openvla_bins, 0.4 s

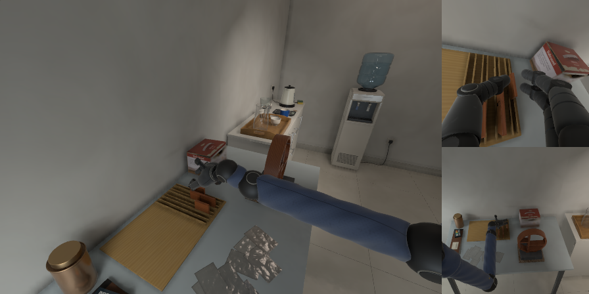R -104 135 873, -48 21 85, 60 -63 49, 20, tips 0 -22 177, 15 20 178, -15 20 178. Base. Camera 657, 0 -89 -45

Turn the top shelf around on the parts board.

121 162 143 121 139 154 33 128 128 128 128 128 128 128 128 128 128 128 128
